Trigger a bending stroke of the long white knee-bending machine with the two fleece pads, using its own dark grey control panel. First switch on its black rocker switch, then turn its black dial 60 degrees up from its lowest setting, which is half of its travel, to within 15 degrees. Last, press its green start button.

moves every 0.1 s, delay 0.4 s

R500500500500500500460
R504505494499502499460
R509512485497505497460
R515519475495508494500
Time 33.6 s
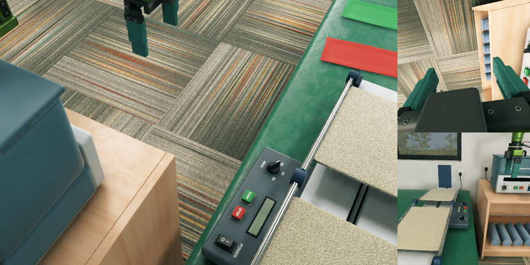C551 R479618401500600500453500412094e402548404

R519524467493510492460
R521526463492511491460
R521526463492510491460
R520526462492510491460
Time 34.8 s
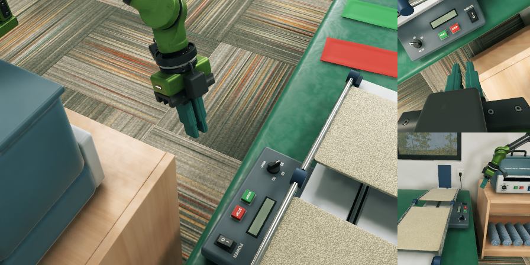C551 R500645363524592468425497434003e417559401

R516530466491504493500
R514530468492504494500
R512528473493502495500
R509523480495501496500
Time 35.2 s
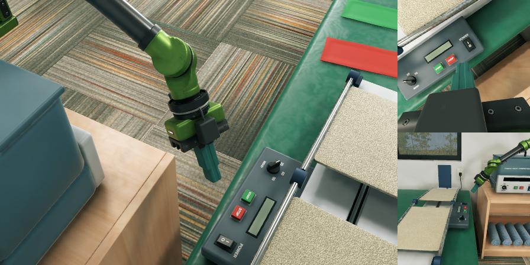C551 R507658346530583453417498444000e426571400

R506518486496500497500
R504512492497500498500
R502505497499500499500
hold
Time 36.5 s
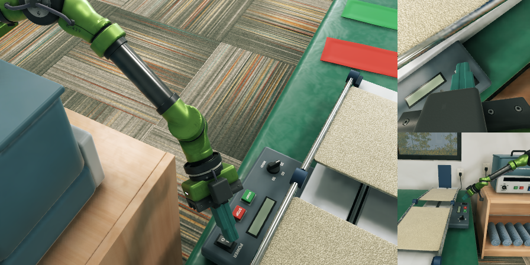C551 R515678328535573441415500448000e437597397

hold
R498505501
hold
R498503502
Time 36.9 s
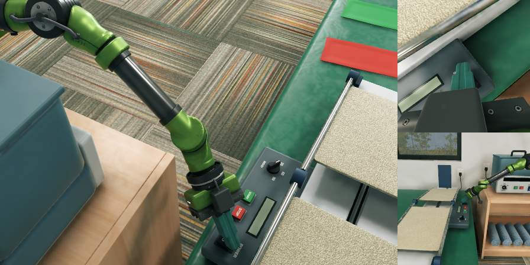C551 R516683327536572441415500448000e438602396

R503495509499497500500
R509486519497493498500
R516479530495489496500
R519479538494486495532
R520484539494484495500
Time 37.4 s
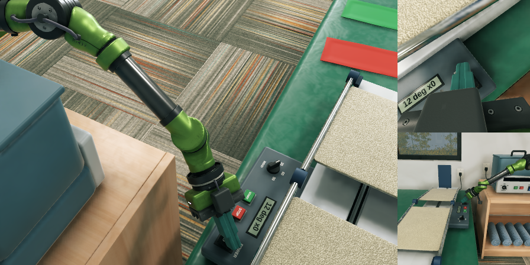C551 R516683328536572441415500448000e438602396

R519490537495483496500
R518494534497483496500
R516497531498483496500
R514499528498483497500
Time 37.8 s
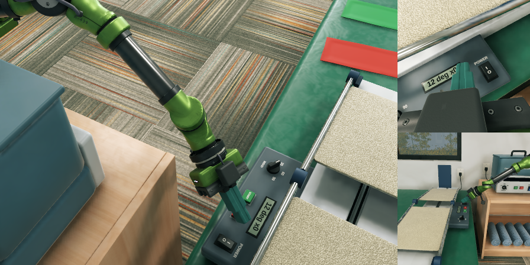C551 R522676340549566443424500435000e438597407

R513500526498482497500
R511501524499482498500
R510502522500482499500e501499492
R509502518500482499500e501499486
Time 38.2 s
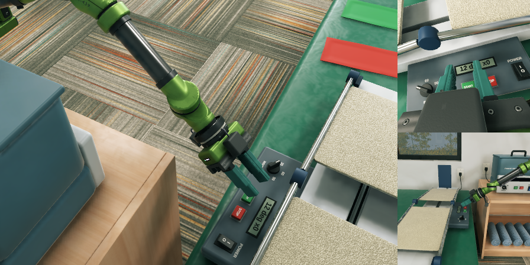C551 R530673355567559455444500417032e437596415

R508503516500482500500e501498480
R507502514500482501500
R505503511500482501500
R504503508500482502500
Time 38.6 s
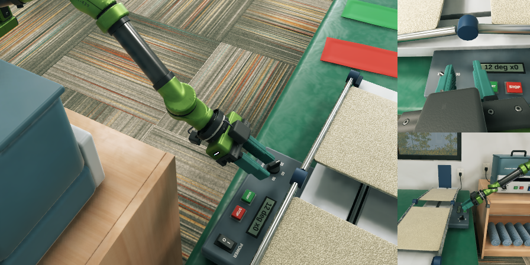C551 R536673366578556474468500405032e437596415

R503503507500482503500
R502502505500485502500
R501502503500489502500
R500501501500494501500
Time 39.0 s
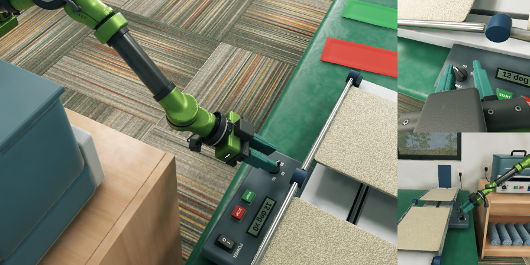C551 R539674372582557496496500400032e437595405

hold
hold
R505509501500499500500
R510518502
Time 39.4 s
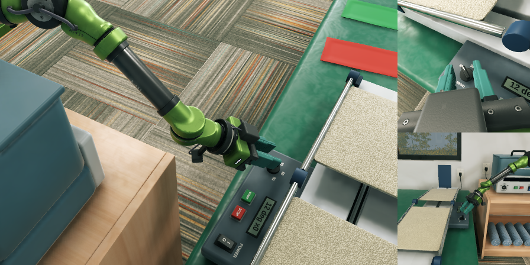C551 R540675375579560515518500402032e437598397

R508518502
R505512501500500500500
R503506500
hold
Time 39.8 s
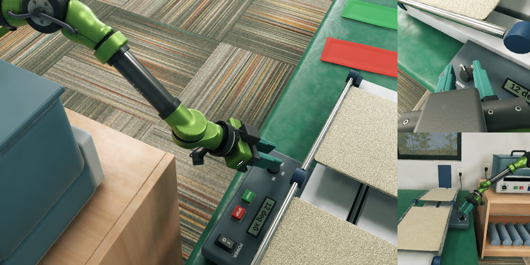C551 R541677375578560516521500402032e438600396

hold
R500500500500500500468
hold
hold
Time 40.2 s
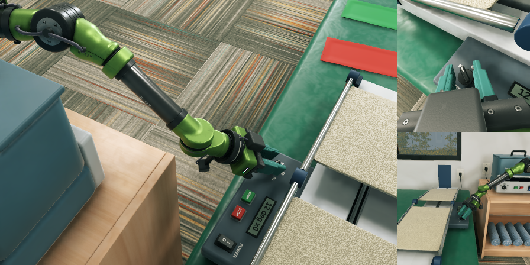C551 R543683375578560517521500402032e438607394

hold
hold
hold
R500500500500501500500
R501500500500505500500
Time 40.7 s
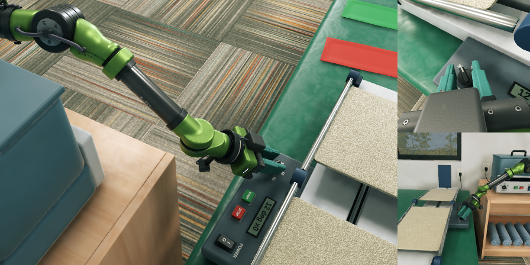C551 R543683375578560517521500402021e438607394

R501500499500510500500
R501500499500515500500e501493519
R501500498500517500500e501495523
R501500498500518500500
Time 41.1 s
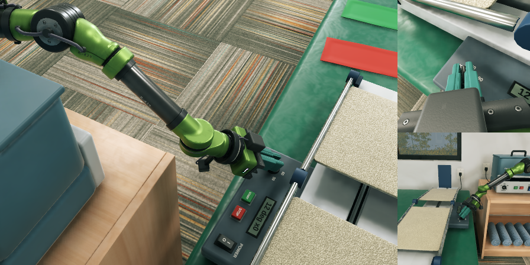C551 R543683375578560516520500402009e438607395

R501500498500519500500
R501500498500519500500
R500500498500518500500
R500500497500518500500
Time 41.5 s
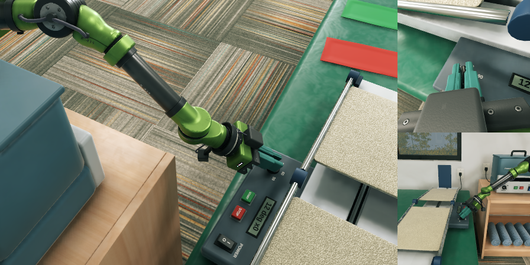C551 R543683375580560500501500400009e439604402

R500500497500518500500
R500500497500516500500
R500500498500512500500
R500500498500507500500
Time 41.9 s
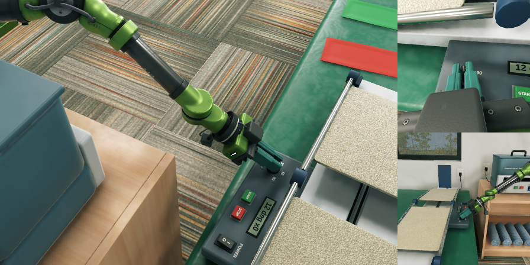C551 R543683374577560478473500404009e439605411

hold
hold
R500500498500500500517
hold
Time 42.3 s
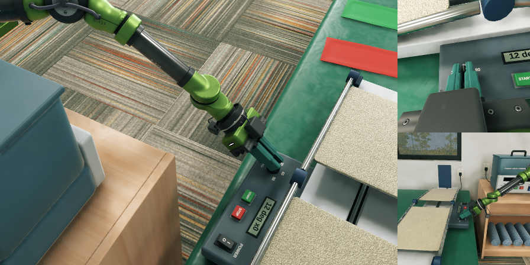C551 R543683374570560461451500413009e439608415

hold
hold
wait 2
R500498501
R497490503
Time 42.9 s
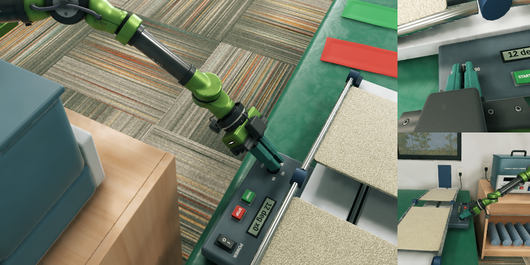C551 R543683374569560459449500414014e439608415

R492482502501500500474
R483483489502501502500
R475489474502503504500
R473497465502503505500
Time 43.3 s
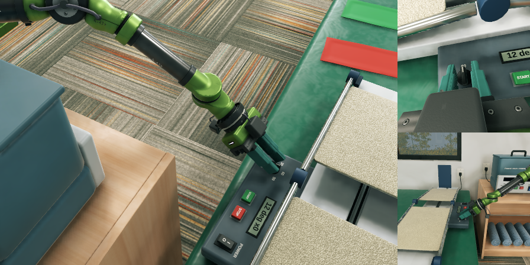C551 R543682374569560459449500414026e439608414

R476504464502503504500
R483511470502502503500
R490515480502501502500
R495516490
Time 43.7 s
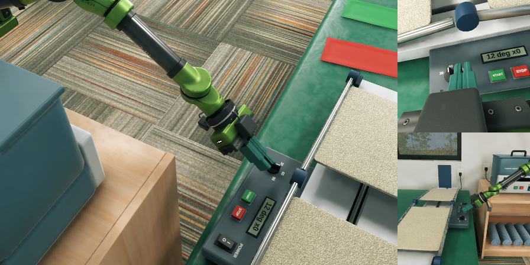C551 R534676367565563459447500415000e437597415

R499514498
R500511500
R500507500
R499506501
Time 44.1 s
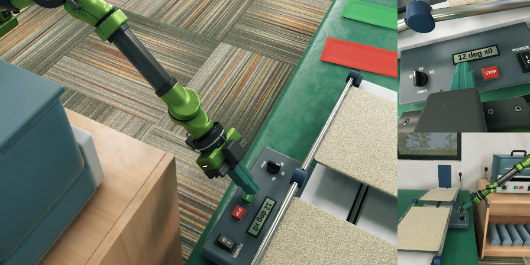C551 R527681355562567459445500417000e437594407

hold
hold
hold
R498493501
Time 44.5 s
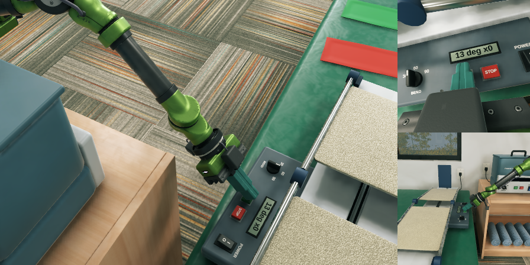C551 R528684355562567459445501417000e438598408

R496480502500500502540
R493466504500500501540
R488459507500500500540
R484457511500500500540
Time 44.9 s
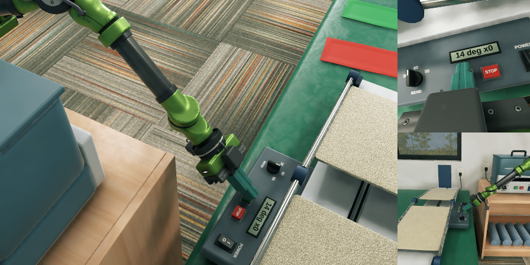C551 R527684355562567459445500417000e438598408

R482460512500500501540
R484468511500500501540
R488477508500501500540
R493487504500500500540
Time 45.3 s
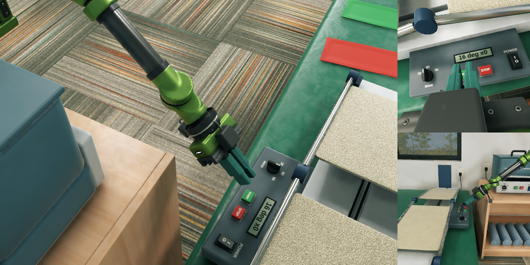C551 R523668357562567459445500417016e434585409

R498496501500500500528
hold
hold
hold
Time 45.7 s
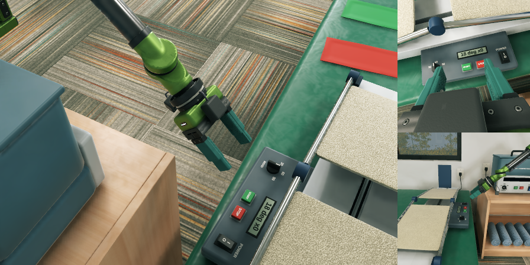C551 R517655362561567459445500417074e426571412

R500500500
hold
hold
hold
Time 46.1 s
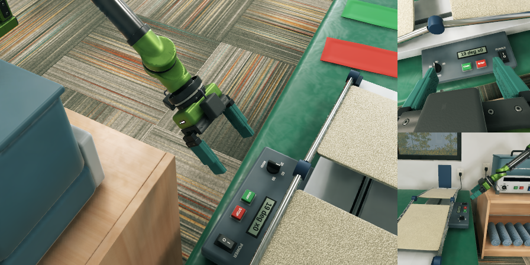C551 R517655362561568459445500417094e425570412

hold
hold
hold
hold
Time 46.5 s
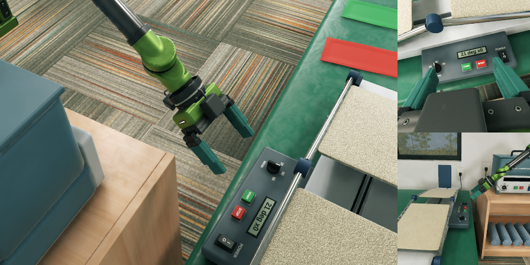C551 R517655362561568459445500417094e425570412

hold
hold
hold
hold
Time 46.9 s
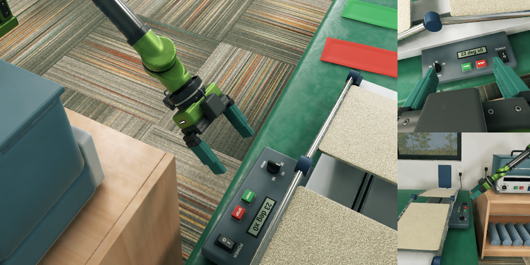C551 R517655362561568459445500417094e425570412

hold
hold
hold
hold
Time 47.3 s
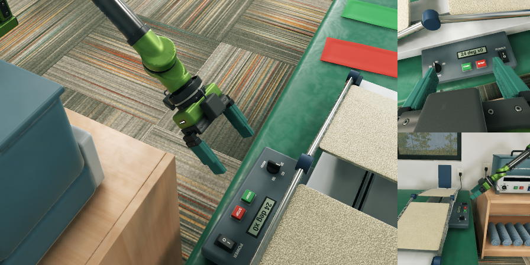C551 R517655362561568459445500417094e425570412

hold
hold
hold
hold
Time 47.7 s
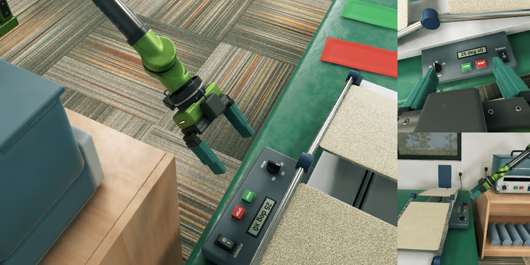C551 R517655362561568459445500417094e425570412

done
